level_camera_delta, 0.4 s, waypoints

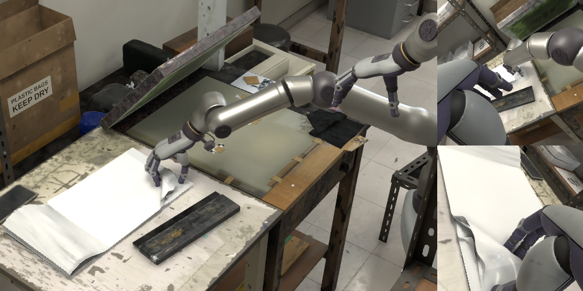R -89 1293 1560, 0 100 -4, -99 -1 -11, 47, tips 17 20 137, 26 85 138, 5 83 137, -15 85 134. L 367 894 1366, 0 100 0, 89 0 -45, 106, tips 17 12 136, 28 -115 137, 6 -116 138, -18 -116 134. Camera 1321, 2 60 80, 100 -4 0

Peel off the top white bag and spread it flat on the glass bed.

R501505500500500499510t500501500i501510500m500512500r499510500 L500500500
